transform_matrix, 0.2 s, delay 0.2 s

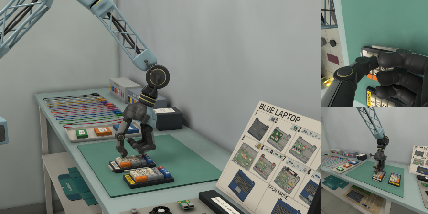R 506 -306 54, -42 11 -90, 87 -24 -43, 0, tips 0 -1 175, 30 14 132, 0 15 132, -30 14 132. Camera -206 -1581 561, 54 81 -24, 83 -56 -1
matrix: 0.261 0.870 -0.418 0.506 0.965 -0.235 0.112 -0.306 -0.001 -0.433 -0.902 0.054; gripper: 0.000; thumb: 0.000 -0.001 0.175; index: 0.030 0.014 0.132; middle: 0.000 0.015 0.132; ring: -0.030 0.014 0.132

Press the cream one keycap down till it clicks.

matrix: 0.261 0.871 -0.416 0.506 0.965 -0.235 0.112 -0.306 0.000 -0.431 -0.903 0.059; thumb: 0.000 0.002 0.177; ring: -0.030 0.015 0.133
